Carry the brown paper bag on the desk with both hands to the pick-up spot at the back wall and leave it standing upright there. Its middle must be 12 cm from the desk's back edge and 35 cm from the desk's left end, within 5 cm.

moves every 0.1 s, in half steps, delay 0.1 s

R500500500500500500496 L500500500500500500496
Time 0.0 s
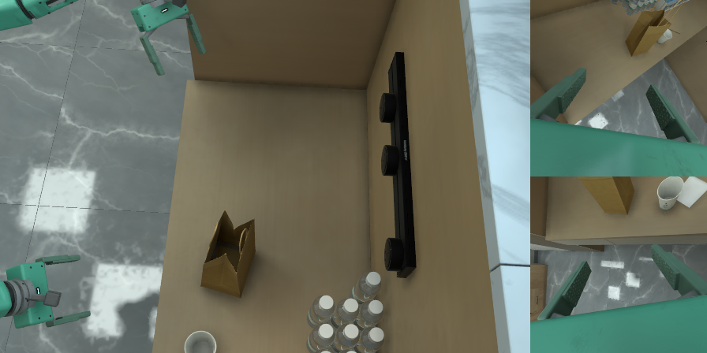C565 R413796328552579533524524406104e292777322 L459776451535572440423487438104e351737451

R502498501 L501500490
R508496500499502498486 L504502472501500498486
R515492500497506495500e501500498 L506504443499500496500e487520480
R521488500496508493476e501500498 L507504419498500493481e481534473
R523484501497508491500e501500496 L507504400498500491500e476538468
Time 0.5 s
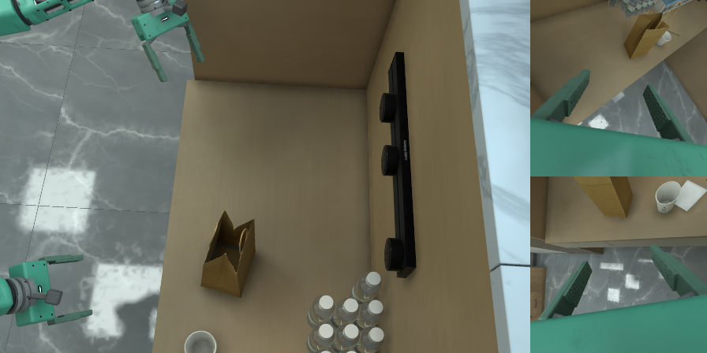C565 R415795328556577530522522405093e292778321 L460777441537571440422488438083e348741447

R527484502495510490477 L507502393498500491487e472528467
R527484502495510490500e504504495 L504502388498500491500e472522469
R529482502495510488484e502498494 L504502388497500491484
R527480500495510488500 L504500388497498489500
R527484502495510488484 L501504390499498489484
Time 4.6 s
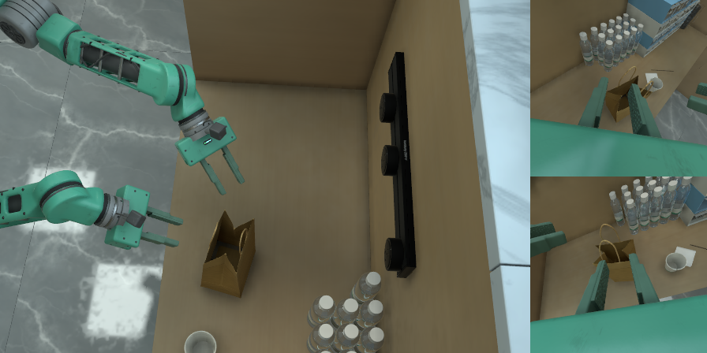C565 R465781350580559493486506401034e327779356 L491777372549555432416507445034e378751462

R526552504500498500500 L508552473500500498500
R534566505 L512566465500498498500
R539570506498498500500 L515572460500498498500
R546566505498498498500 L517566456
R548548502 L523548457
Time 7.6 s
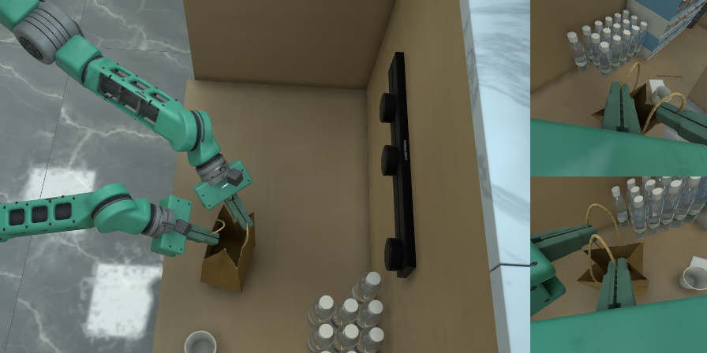C565 R484794351581559494489505401001e341780356 L500790354551554433417509445001e391750451

L500496500
hold
R500500500
hold
hold
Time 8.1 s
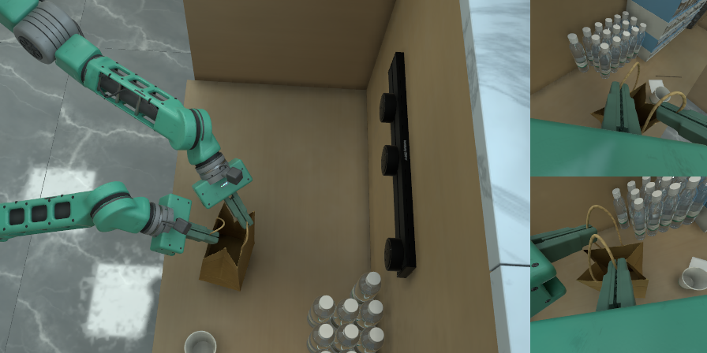C565 R484793351580559494489505401001e342780356 L500789354551554433417509445001e390750451

hold
hold
hold
hold
hold
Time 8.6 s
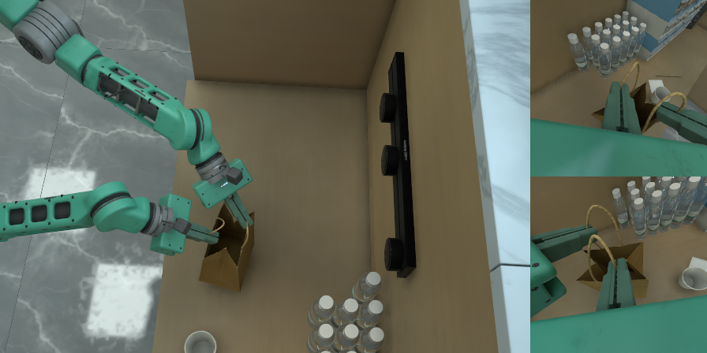C565 R484793351581559494489505401001e342780356 L500789354551554433417509445001e390750451

R511500508 L511500510500498500500
R523500518500498500500 L523500520500496500500
R542498531500494498500 L541500535500492500500
R554498541500492498500 L553498545498490500500
R567500551500492498500 L568498558498488498500
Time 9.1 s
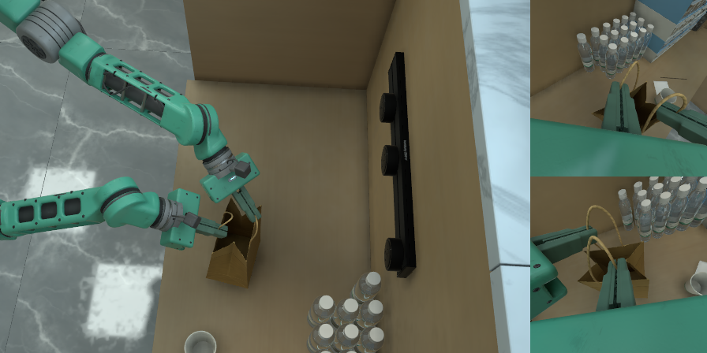C565 R492793357581558497492505400001e349779356 L507789360554554435420509441001e393750452

R580500559500490498500 L580500570500486498500
R587500565500490498500 L585500577500484498500
R587500565500490498500 L585500575498484500500
R584500566500488498500 L585502575498484500500
R584500566500488498500 L587500577498484498500
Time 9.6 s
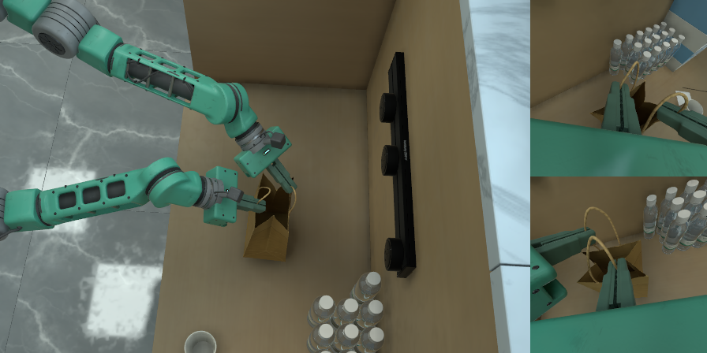C565 R513793373582557504501506400001e369774359 L528790379563552442429509431001e403747453

R587498565500488498500 L587498577500484498500
R586500567500490498500 L585502577500484498500
R585500564500490498500 L585500575500484498500
R581502564500490498500 L581502574498484500500
R574510557500490498500 L574508567498486500500
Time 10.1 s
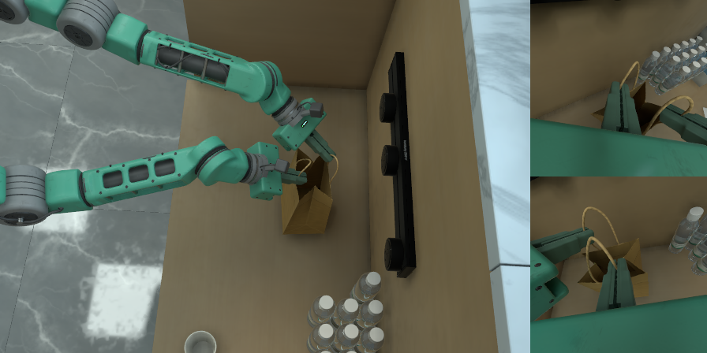C565 R535793390582556512510506401001e391762365 L551790398571551451439509421001e416741456

R563520547500492500500 L562522557500488500500
R540534529500494500500 L539534535500492500500
R518542515 L519542519
R503542505 L503538505500498498500
R500528500 L500530502
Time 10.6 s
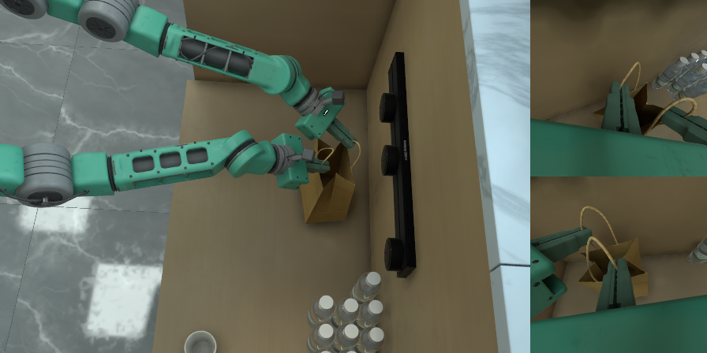C565 R545801397582556515514506401001e402750369 L560798407574551455444509418001e425739457

R500514498 L500514498
hold
hold
hold
R500500500
R500500500500500500523 L500500500500500502523
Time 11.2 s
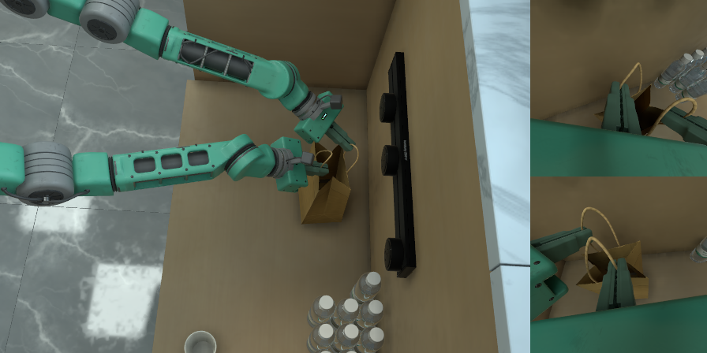C565 R545803397582556515514506401001e402750369 L560800407574550455444509418001e425739456

hold
hold
hold
R500500500
hold
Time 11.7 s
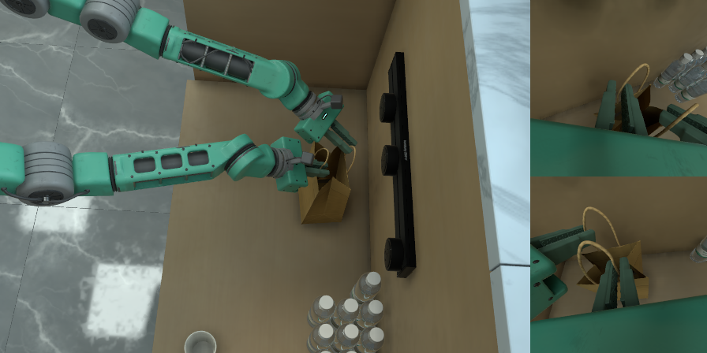C565 R545803397582556515514506401015e402750369 L560800407574551455444509418020e426739456

hold
hold
R498500500 L498500502
R486498498 L489498508
R470496495500498500500 L475496516
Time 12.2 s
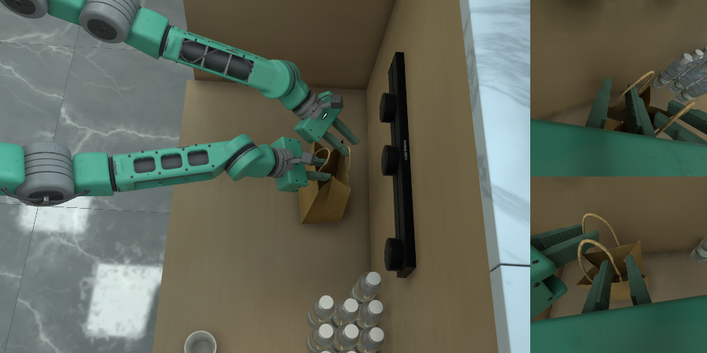C565 R544803397582555515514506401024e401751368 L559799408574551455444509418024e424740457

R449494490 L457494526
R435488486498500500505 L446488534500500500505
R428476482 L439476541
R422462479500500500527 L435462548500500500527
R422454471 L436454555e420532530
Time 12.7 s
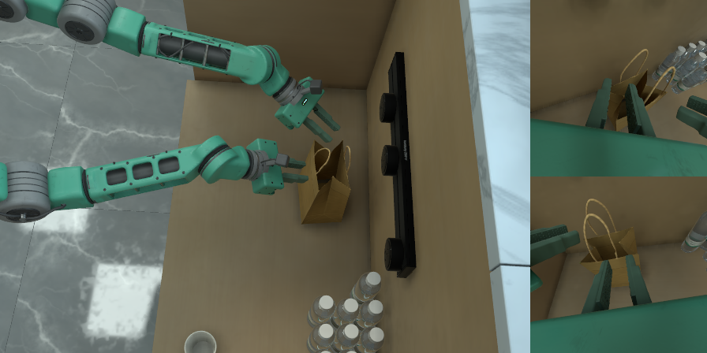C565 R530799394582556515515505401024e387764366 L547795416574551455444509418024e411747461

R420452467500500500540 L438450559500500500540
R426452468500500500537 L440452557500500500540
R436462471500500500536 L450462549500500500540
R455468477 L466470537498500500535
R470480485 L478480525
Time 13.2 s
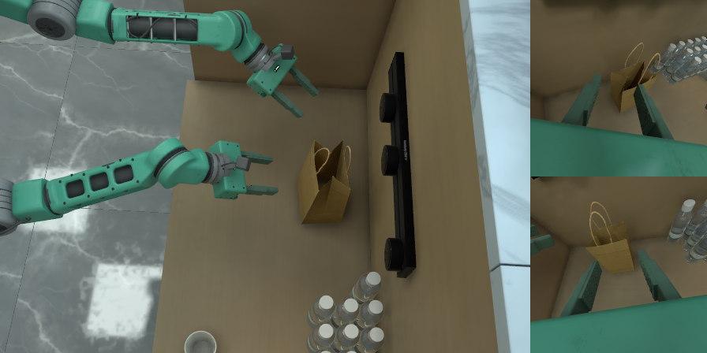C565 R509787385582556515515505401070e367774360 L531783430574551456444509417064e391752469

R487490494 L490490511
R496498497 L497496504
hold
hold
hold
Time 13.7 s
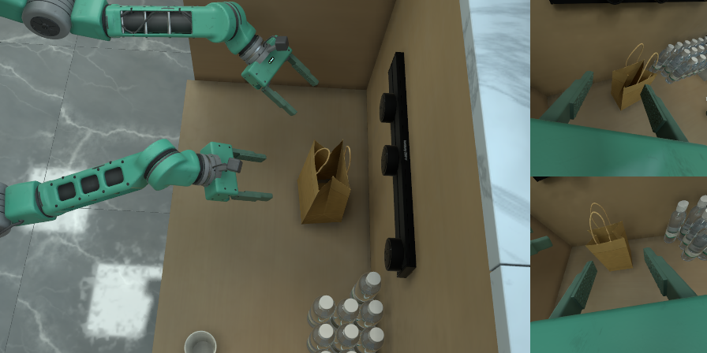C565 R508786384582556515515505401079e366774360 L530782432574551455444508417081e389752469

hold
hold
hold
hold
hold
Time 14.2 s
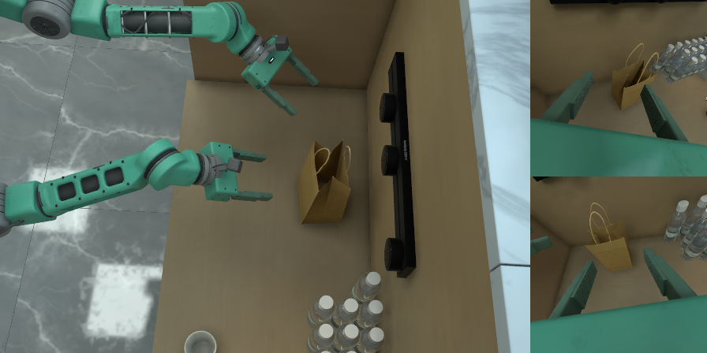C565 R508786384582556515515505401079e366774360 L530782432574551455444508417081e389752469

hold
hold
hold
hold
hold
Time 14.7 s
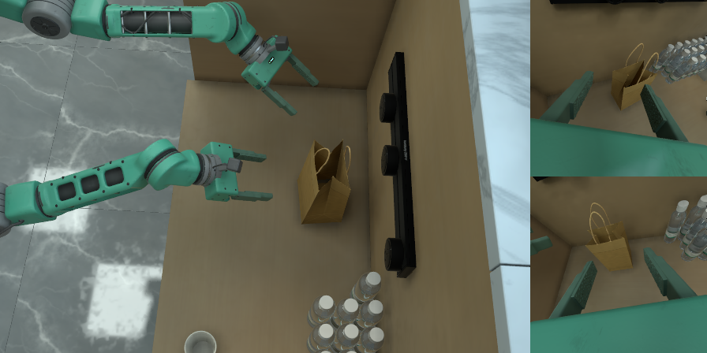C565 R508786384582556515515505401079e366774360 L530782432574551455444508417081e389752469

done
